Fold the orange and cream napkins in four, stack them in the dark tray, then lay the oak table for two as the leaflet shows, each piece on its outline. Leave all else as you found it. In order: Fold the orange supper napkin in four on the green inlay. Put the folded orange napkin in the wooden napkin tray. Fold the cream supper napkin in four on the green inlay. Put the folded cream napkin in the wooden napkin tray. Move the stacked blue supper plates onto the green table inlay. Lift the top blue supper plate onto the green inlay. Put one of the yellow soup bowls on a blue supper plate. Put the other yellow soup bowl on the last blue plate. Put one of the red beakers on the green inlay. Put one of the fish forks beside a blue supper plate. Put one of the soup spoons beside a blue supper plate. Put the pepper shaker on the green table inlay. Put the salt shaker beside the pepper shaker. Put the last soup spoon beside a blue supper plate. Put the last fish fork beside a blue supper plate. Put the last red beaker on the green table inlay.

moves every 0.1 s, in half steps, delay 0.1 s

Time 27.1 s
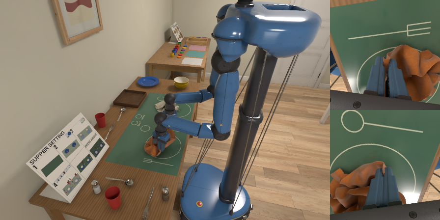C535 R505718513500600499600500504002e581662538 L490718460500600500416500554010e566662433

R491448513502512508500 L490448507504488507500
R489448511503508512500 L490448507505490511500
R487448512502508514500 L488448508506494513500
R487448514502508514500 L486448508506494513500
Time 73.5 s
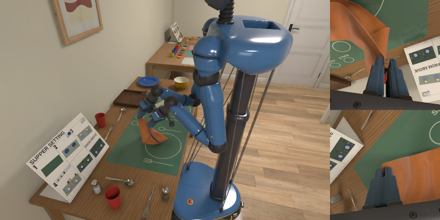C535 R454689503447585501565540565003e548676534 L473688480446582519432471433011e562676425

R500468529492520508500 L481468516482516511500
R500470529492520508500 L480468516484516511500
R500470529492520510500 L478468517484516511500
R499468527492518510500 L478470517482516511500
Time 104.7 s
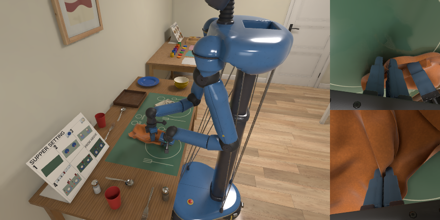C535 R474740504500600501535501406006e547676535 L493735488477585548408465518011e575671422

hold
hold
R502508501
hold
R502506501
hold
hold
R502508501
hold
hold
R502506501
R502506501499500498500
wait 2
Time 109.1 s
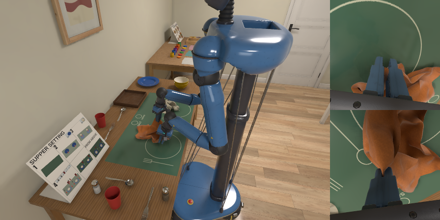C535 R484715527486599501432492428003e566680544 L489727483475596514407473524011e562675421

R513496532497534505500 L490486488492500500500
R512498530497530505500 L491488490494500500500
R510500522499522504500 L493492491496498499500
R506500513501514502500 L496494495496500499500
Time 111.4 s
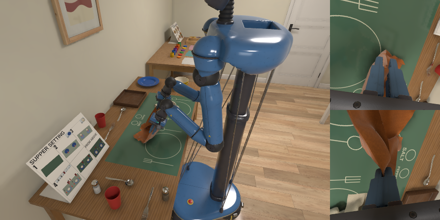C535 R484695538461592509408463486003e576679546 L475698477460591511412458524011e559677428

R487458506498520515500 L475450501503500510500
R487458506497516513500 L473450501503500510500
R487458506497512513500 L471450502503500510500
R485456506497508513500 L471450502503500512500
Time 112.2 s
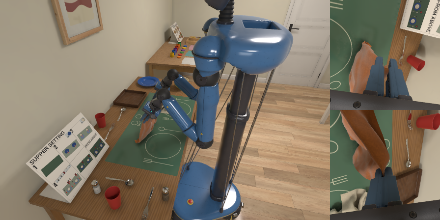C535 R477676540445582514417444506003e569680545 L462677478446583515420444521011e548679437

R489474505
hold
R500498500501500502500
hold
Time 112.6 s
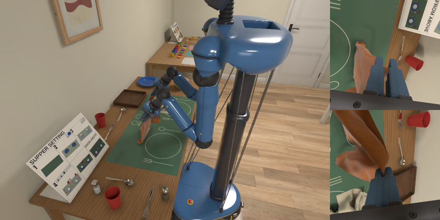C535 R475671541442580515420441509003e565679544 L462677478445583514420444521011e547679437

L500498500
hold
hold
hold
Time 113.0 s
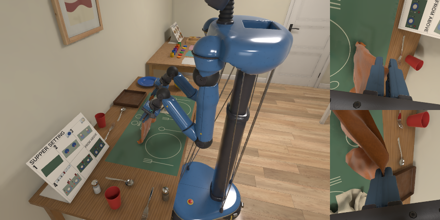C535 R475671541442580515420440509003e565679544 L462677478445583514420444521011e547679437

hold
hold
hold
hold
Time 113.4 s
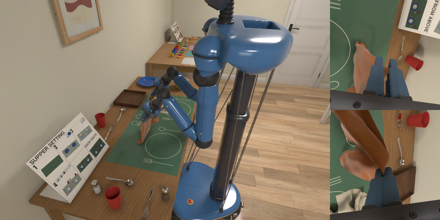C535 R475671541442580515420440509003e565679544 L462677478445583514420444521011e547679437

hold
hold
hold
hold
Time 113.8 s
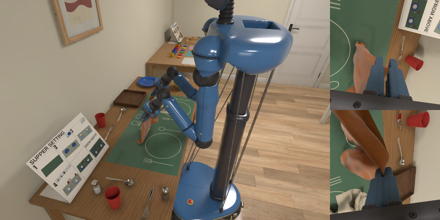C535 R475671541442580515420440509003e565679544 L462677478445583514420444521011e547679437

hold
hold
hold
hold
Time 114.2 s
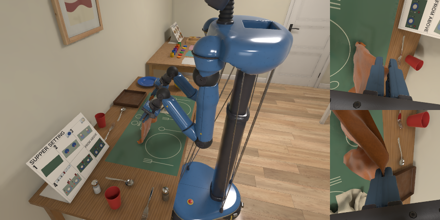C535 R475671541442580515420440509003e565679544 L462677478445583514420444521011e547679437

hold
hold
hold
hold
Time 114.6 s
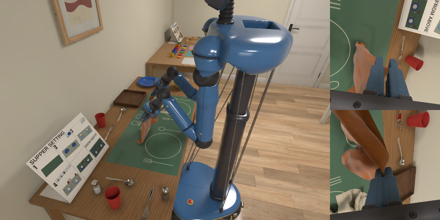C535 R475671541442580515420440509003e565679544 L462677478445583514420444521011e547679437

hold
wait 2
R500500500
R496498501 L494496502
R491496505499502502500 L488492501501502502500
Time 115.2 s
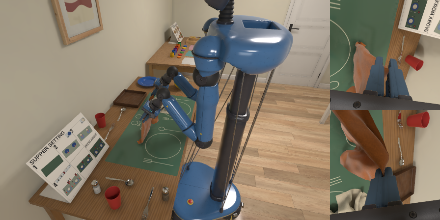C535 R475671541442580515420440509003e565679544 L462677478445583514420444521011e547679437

R481494507 L478484502501502504500
R474494509499502504500 L468478505502500506500
R468492513499504504500 L462476506502500506500
R469490515499504504500 L462474506502500506500
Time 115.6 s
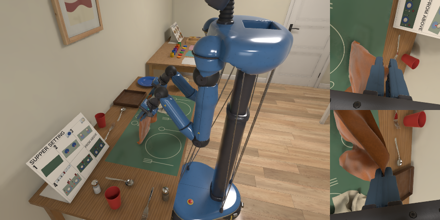C535 R471670543441579515421439510003e562679544 L457674478443581515422441521011e542680440

R468490513500502506500 L462472504502500506500
R468490513500502506500 L462472504502500506500
R470490512499504504500 L462472506502500506500
R468490513497504505500 L462474506502500506500
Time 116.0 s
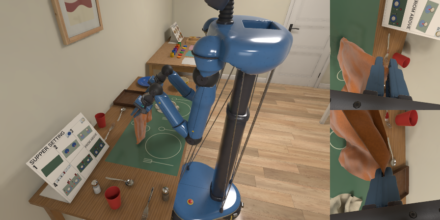C535 R464668546438577516424436512003e557679543 L449668480440578517424438521011e533679445

R469490515498504507500 L462474504502500506500
R469490515 L462474504502500506500
R468490513499502504500 L462472506502500506500
R470490512500504506500 L462472504502500506500
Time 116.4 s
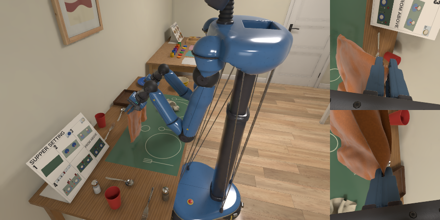C535 R457666549436575517427434515003e551678544 L440662481437576518427435520011e525678449

R470490512500504506500 L462474504502500506500
R470490512499502504500 L462474506502500506500
R470490512499502504500 L464474506502500506500
R472490512499504504500 L466476503502500506500
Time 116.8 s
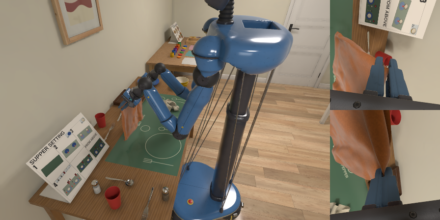C535 R450664552433573518429431517003e546677544 L431656482434573518430431519011e516676452

R480492510499502504500 L474482503
R487494506 L486488502501500502500
R497498503501502502500 L494492502
L500496500
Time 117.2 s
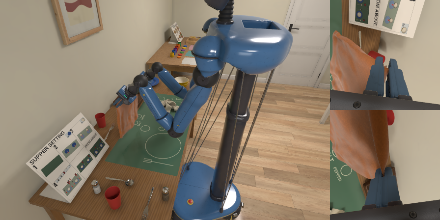C535 R445662554432571518432429518003e543676544 L425652483432571519432429519011e511674453

hold
R500500500
hold
hold
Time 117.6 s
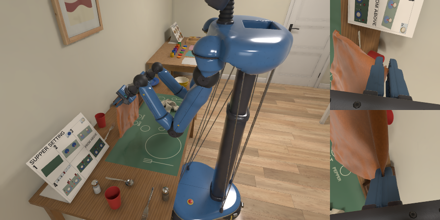C535 R445662554432570519432429519003e543676544 L425652483432571519432429519011e511674453

hold
hold
hold
hold
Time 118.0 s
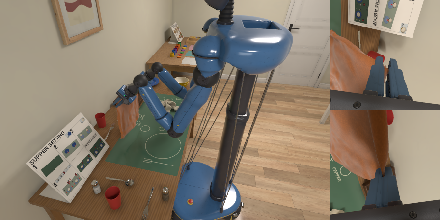C535 R445662554432570519432429519003e543676544 L425652483432571519432429519011e511674453

hold
hold
hold
hold
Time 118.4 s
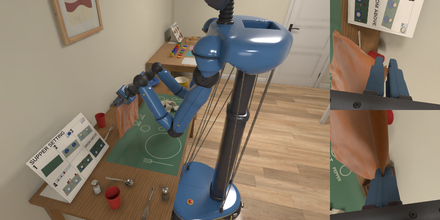C535 R445662554432570519432429519003e543676544 L425652483432571519432429519011e511674453

hold
hold
hold
hold
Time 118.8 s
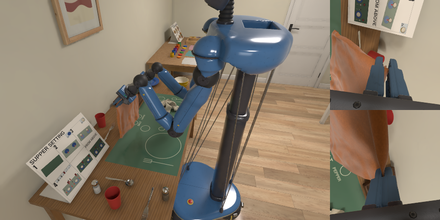C535 R445662554432570519432429519003e543676544 L425652483432571519432429519011e511674453

hold
R495504497499500498500 L495506495
R488508493 L487512491499500498500
R478518487499500496500 L479522485499500496500
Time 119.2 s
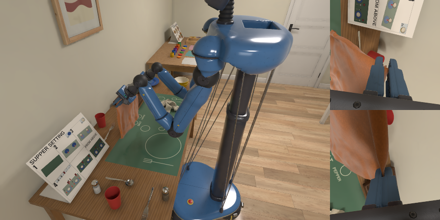C535 R445662554432571519432429519003e543676544 L425652483432571519432429519011e511674453

R472526483499500496500 L472530481498500494500
R477530484498500494500 L476536482498500494500
R486532487496500495500 L486538485498498494500
R498534492497498497500 L500540492499498496500
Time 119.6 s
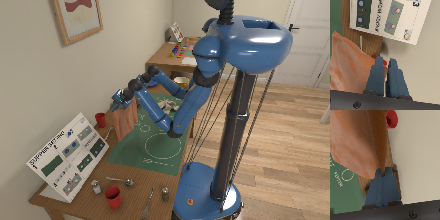C535 R439668551435574518429432519003e540675543 L420659479435574518429432520011e510674451

R510536497499498496500 L511540495497500497500
R520538497498500494500 L519540495497500497500
R524538496498502494500 L527542493498500494500
R527540493498500494500 L531542491498500494500
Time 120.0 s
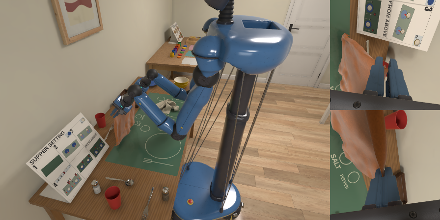C535 R440676549437576516426435520003e544676543 L421668478437576517427435520011e516676449

R529540492498500494500 L532542489498500494500
R529538492498500494500 L533542491498500494500
R527536493498500494500 L531540491498500494500
R527536493498500494500 L531538491498500492500
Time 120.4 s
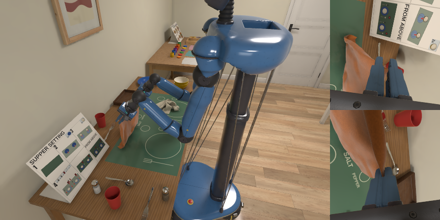C535 R446685547441579516424439521003e551678544 L428678476441579516424439521011e525678446

R529536494498500492500 L533538491498500492500
R531534493498500492500 L533538491498500492500
R531532491498500492500 L533536491498500492500
R531532491498500492500 L535536490498500492500
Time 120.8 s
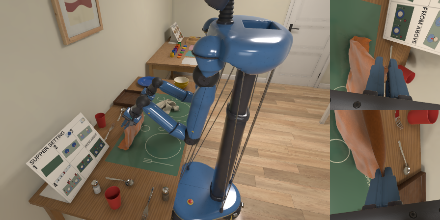C535 R453693546445582515421443521003e557679544 L435687474445582515421443522011e533679444

R533532491498500492500 L535536490498500492500
R535532490498500492500 L535536490498500492500
R533530491498500492500 L537536490498500492500
R533530491498500492500 L537534490498500492500
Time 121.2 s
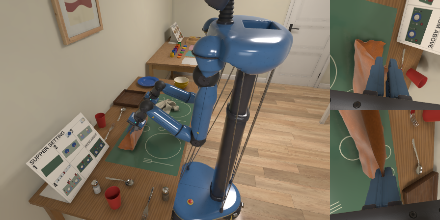C535 R459700544449585513418447522003e564679544 L442694472450585513418448523011e540680441

R533532491497500490500 L535534490498500492500
R533532491497500490500 L535534490498500492500
R533530491498500492500 L537536490498500492500
R535532492498500492500 L537536490497500490500
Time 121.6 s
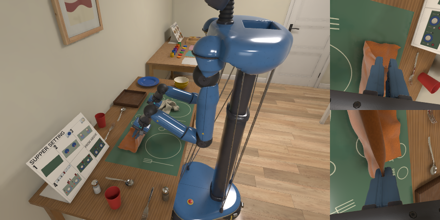C535 R467708542455589512414454523003e569680545 L451703469455589512415454523011e548679439

R533530493497500490500 L535536490497500490500
R533530491497500490500 L535536490497500490500
R533530491497500490500 L537536490497500490500
R535530490497500490500 L537534490497500490500
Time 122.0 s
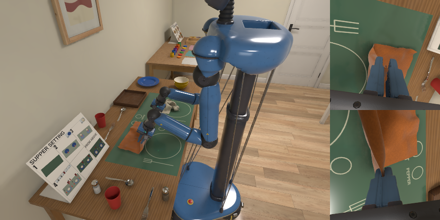C535 R475715540461592510411460524003e574679546 L459711467462592510411460524011e554678436

R535530490497500490500 L537534490498500492500
R535530490497500490500 L537532490498500492500
R537528490497500490500 L539532489497500490500
R537526490498500492500 L539532489497500490500
